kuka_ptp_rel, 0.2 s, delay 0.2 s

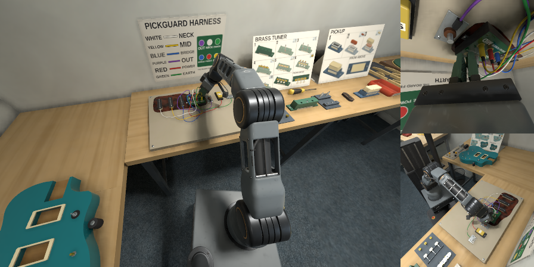R joints -10 38 66 27 62 -67, 642 183 49, 19 44 -88, -92 39 0, 8. Torso joints 353. Base. Camera 14 170 493, 61 3 -79, 4 -100 0

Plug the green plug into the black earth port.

PTP_REL {A1 -0.01, A2 0.38, A3 0.43, A4 0.18, A5 -0.69, A6 -0.39}
GRIP(0.1)
